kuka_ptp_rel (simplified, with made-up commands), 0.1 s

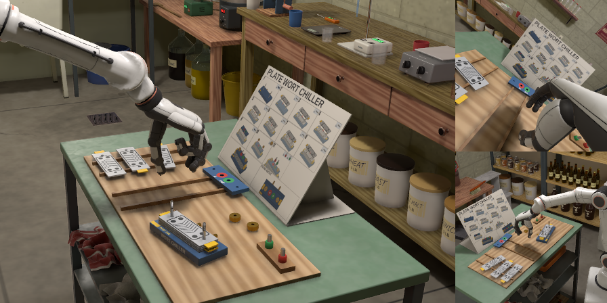R joints 22 10 107 -4 32 -15, 636 -201 117, -2 0 -100, 95 -32 -2, 57, tips 21 27 177, 34 106 178, 9 106 178, -14 57 94, -31 56 85. Torso joints 459. Base. Camera -363 -1322 806, 66 63 -40, 70 -72 3

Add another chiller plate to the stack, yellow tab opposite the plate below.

PTP_REL {A1 -3.04, A2 1.06, A3 -1.01, A4 -6.13, A5 0.31, A6 8.77}
GRIP(57.5)
